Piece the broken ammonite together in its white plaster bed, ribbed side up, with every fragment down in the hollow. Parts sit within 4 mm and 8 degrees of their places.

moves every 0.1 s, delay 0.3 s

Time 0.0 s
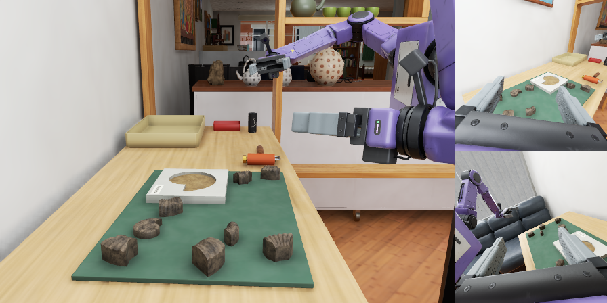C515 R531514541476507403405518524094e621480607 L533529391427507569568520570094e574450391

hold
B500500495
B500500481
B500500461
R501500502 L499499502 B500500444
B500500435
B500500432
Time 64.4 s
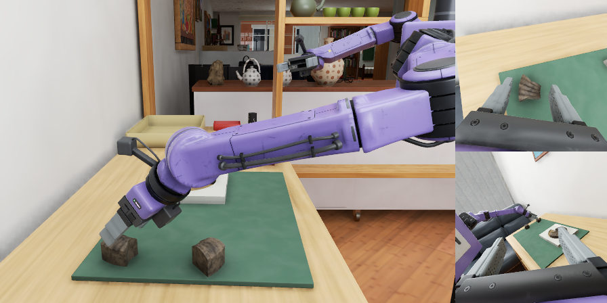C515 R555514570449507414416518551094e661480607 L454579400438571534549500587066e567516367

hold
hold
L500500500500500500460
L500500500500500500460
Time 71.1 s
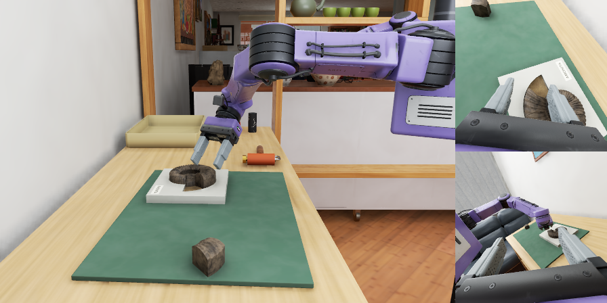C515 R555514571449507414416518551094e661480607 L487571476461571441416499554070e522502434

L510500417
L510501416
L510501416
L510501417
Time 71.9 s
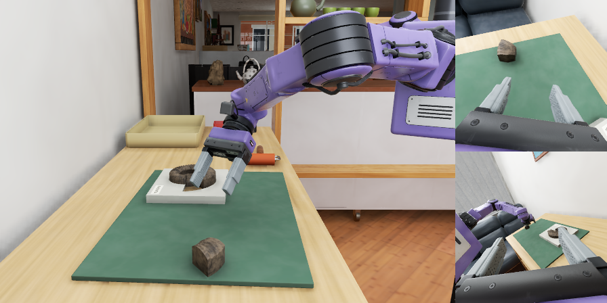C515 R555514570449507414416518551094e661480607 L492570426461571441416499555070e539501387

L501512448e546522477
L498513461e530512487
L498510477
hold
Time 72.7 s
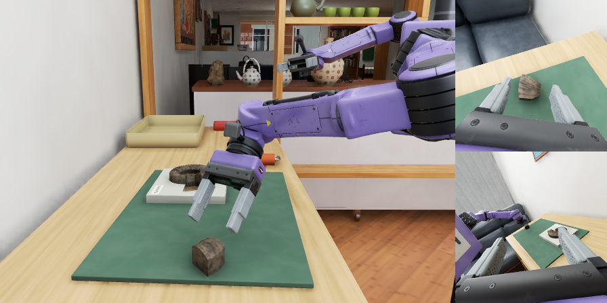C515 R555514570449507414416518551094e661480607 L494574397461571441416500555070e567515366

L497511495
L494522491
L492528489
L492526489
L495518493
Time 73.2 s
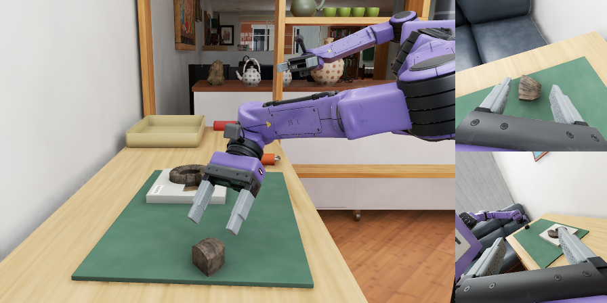C515 R555514570449507414416518551094e661480607 L493575396461571441416500555070e567516366

hold
L499503499
hold
hold
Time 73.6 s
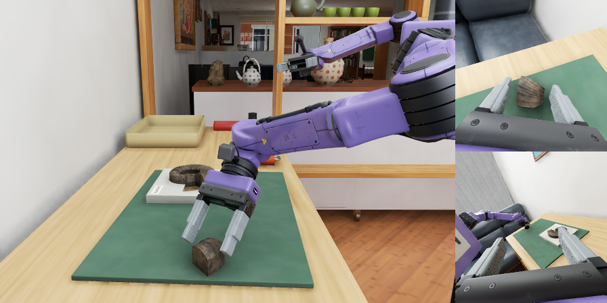C515 R555514570449507414416518551094e661480607 L491583393461571441416500555070e566516367

L500500500500501500460
L500500500500501500460
L500500500500500500460
L500500500500500500490
L500500500500500500490
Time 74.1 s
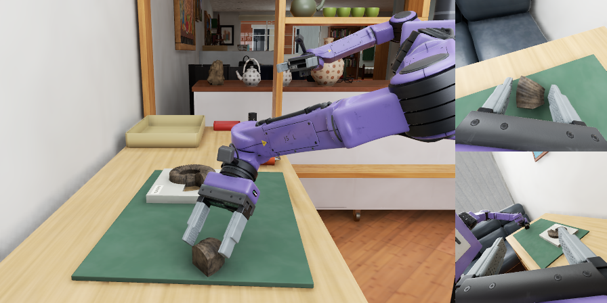C515 R555514570449507414416518551094e661480607 L491583393461571441416500555050e566516367

L500500500500500500490
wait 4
L500489500
L500476500
L500457500500501500500
L500443503500503500500
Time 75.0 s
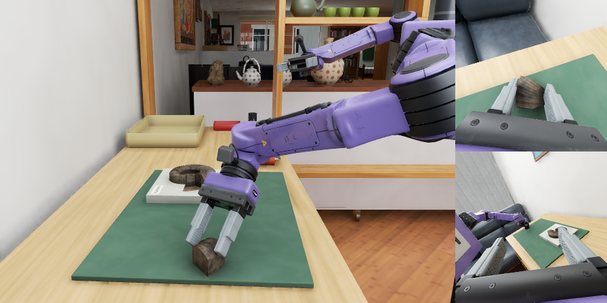C515 R555514570449507414416518551094e661480607 L491583393461571441416500555049e566516367

L497438516500507500500
L494441533499511500500
L489458554499516500500
L485476570499519500500
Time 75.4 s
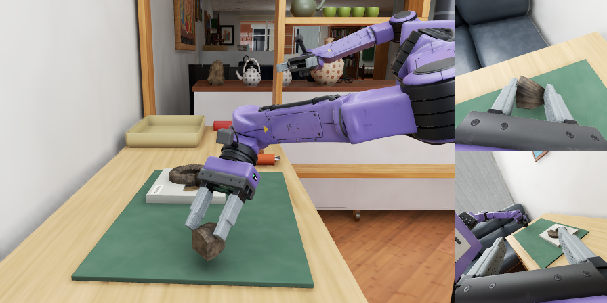C515 R555514570449507414416518551094e661480607 L491573393461571442417500556049e569517366

L483490580500521500500
L483497585500522500500
L484499586501523500500
L484500587501523500500
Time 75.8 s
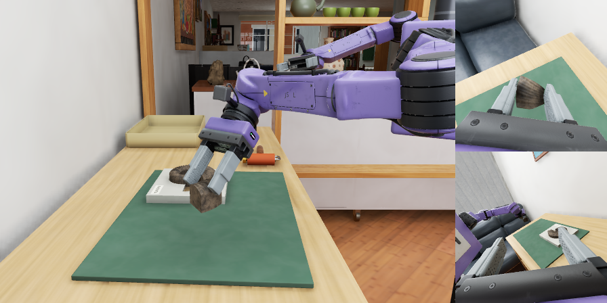C515 R555514570449507414416518551094e661480607 L488559406453571447426500567049e564513368

L485500587501523500500
L485501587501523500500e457480549
L485500588501521500500
L485503587501519500500
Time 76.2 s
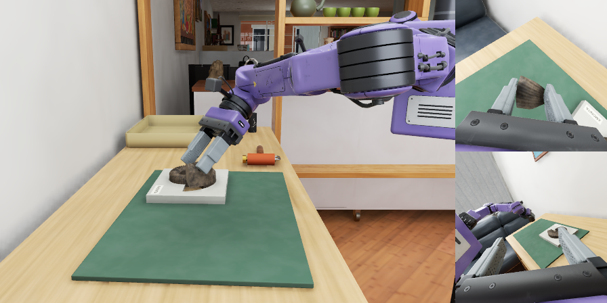C515 R555514570449507414416518551094e661480607 L483558432442571460444501583049e547504378

L487512580501516500500
L489524568501513500500
L493537546
L496544526
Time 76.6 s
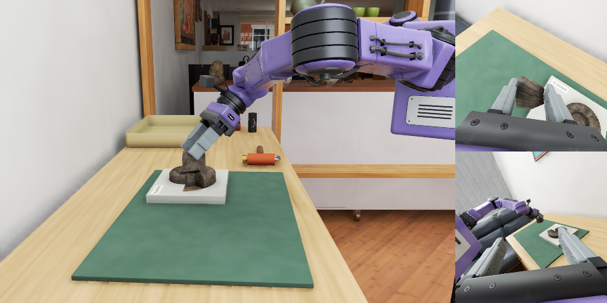C515 R555514570449507414416518552094e661480607 L478558458434571474463501593049e534498394

L498544510
L500538503
L500525500
L500513500500500500500
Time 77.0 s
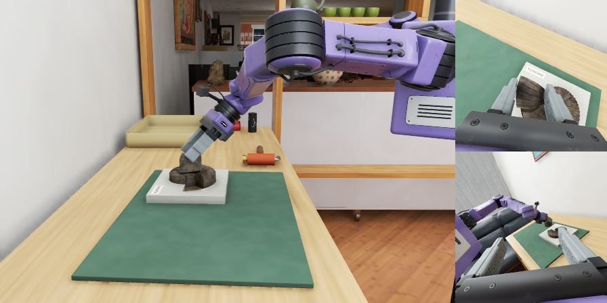C515 R555514571449507414416518552094e661480607 L475567476432571481474500596049e527499409

hold
hold
L501500499
hold
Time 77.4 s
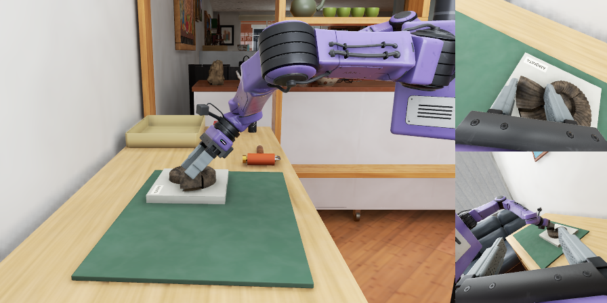C515 R555514570449507414416518551094e661480607 L475577477432571482474500597049e526503411

hold
L502500501500497500500
L503501503500495500500
L504502505500493501500
L503503504499494501500
L502503502
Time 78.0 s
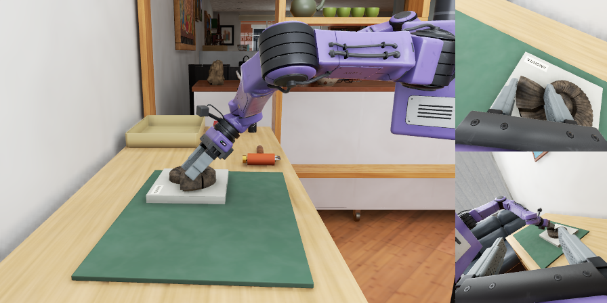C515 R555514570449507414416518551094e661480607 L475577477432571482474500596049e526503411

L501505501500498500500
L501506500
L501506500
L500504500
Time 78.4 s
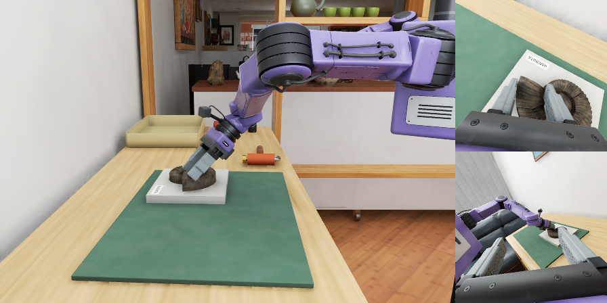C515 R555514571449507414416518551094e661480607 L476578478433571477468500595049e524503416

L500503500
hold
hold
L501501500500500500510
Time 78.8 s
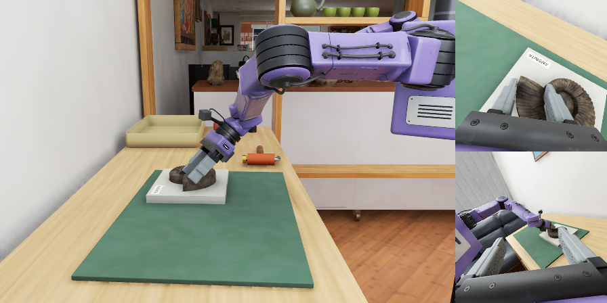C515 R555514570449507414416518551094e661480607 L476580478433571477467500594049e524504416

L501500500500500500509
hold
L502492501
L505481502
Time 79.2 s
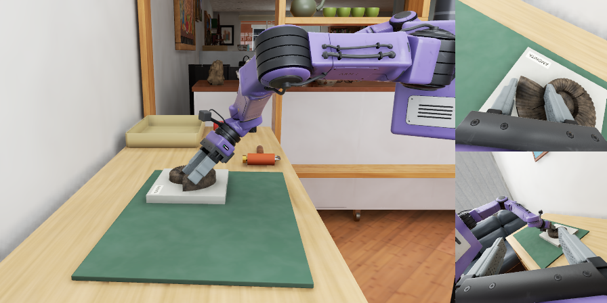C515 R555514570449507414416518551094e661480607 L476580478433571477467500594060e524504416

L510468508500501500500
L514459515500502500500
L519454524500504500500
L521452532500506500536
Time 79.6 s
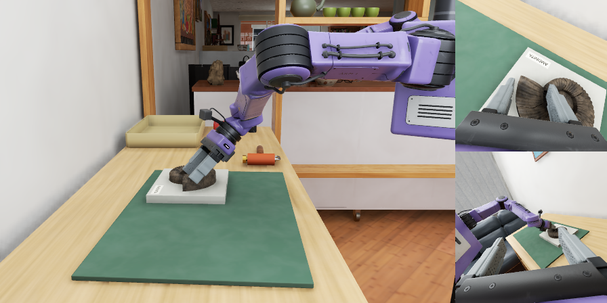C515 R555514570449507414416518551094e661480607 L476579478433571477467500594058e524504416

L522455536499506500500
L521460536499506500500
L519466533500505500500
L516471528500504500500
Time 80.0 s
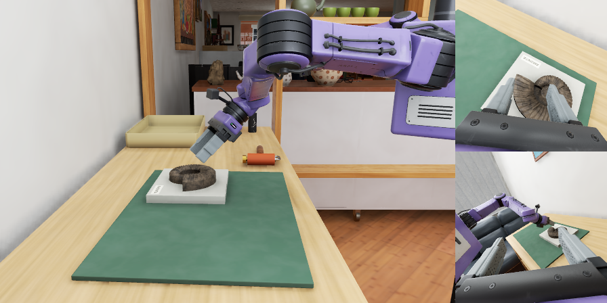C515 R555514570449507414416518551094e661480607 L481566484432571479470500595063e525497417

L511480519
hold
hold
hold
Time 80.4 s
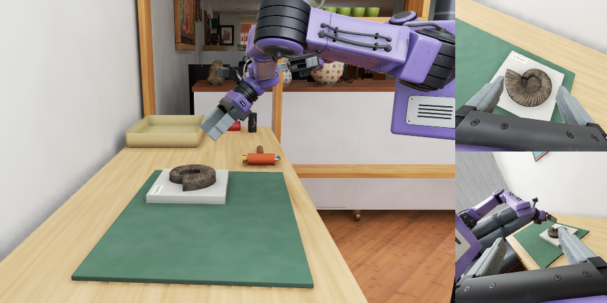C515 R555514571449507414416518551094e661480607 L487554495431571483476500597094e524491424

hold
hold
hold
hold
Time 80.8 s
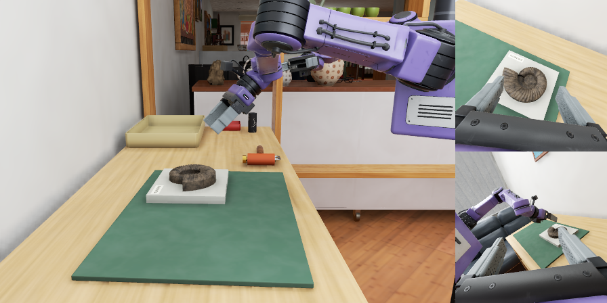C515 R555514571449507414416518551094e661480607 L489551497431571483477500597094e525489426

L500500500
hold
hold
hold
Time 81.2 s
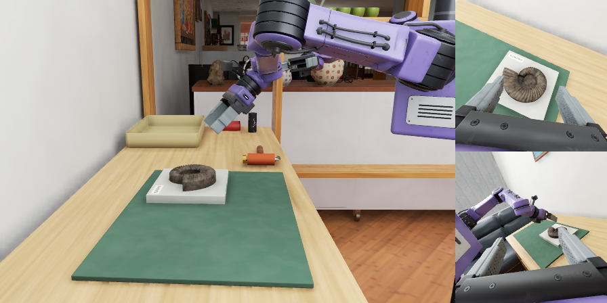C515 R555514571449507414416518551094e661480607 L489551497431571483477500597094e525489426

hold
hold
hold
hold
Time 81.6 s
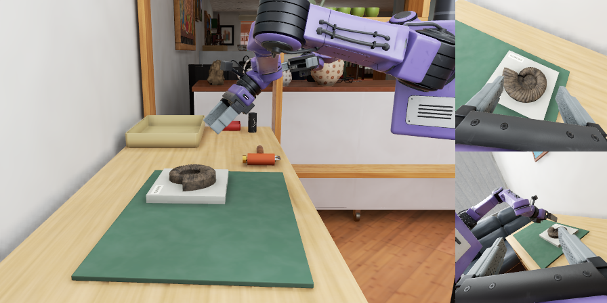C515 R555514570449507414416518551094e661480607 L489551497431571483477500597094e525489426

done
